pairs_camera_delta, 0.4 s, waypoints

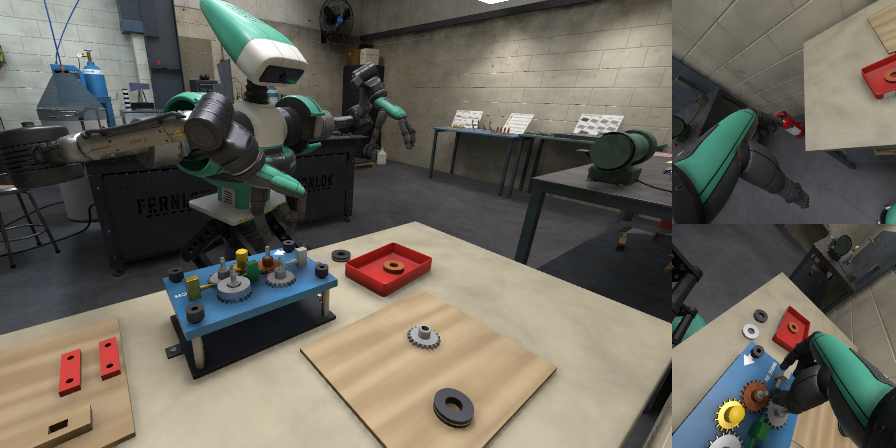R -102 14 585, -1 93 37, 75 -23 61, 17, tips 15 25 125, 15 69 125, 6 44 74, -10 40 66, -21 39 60. L 168 -248 1005, -2 93 36, -87 -20 45, 96, tips 15 12 123, 21 -106 124, 4 -106 125, -13 -107 122, -28 -104 102. Base. Camera 383, 3 -93 -36

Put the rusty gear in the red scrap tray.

R: position x=-20 y=+5 z=-11 rotation rx=+0.0 ry=-0.2 rz=+0.6 grip=+1 thumb thumb_x=+0 thumb_y=+0 thumb_z=+0 index index_x=+0 index_y=+0 index_z=+0 middle middle_x=+0 middle_y=+0 middle_z=+0 ring ring_x=+0 ring_y=+0 ring_z=-1 little little_x=+0 little_y=+0 little_z=-1 | L: position x=+0 y=+0 z=+0 | base forward=+0 left=+0 turn_left=+0.0
